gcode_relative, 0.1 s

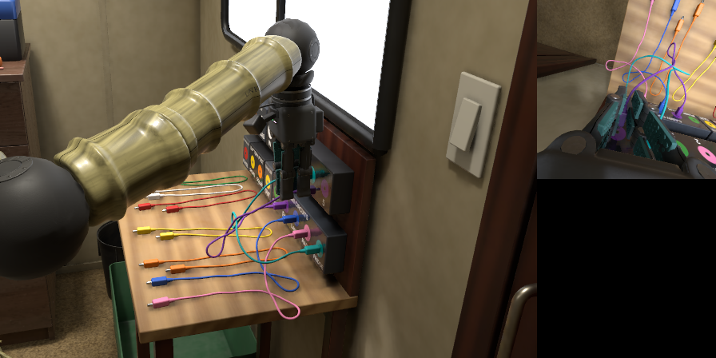R 597 -614 964, 7 -4 -100, 38 92 -1, 12. Camera -18 -1250 1366, 60 69 -41, 76 -65 4

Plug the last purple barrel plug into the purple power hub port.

G91 G1 X2.2 Y-0.5 Z0.0 A0.0 B0.0 C0.0 S0.0
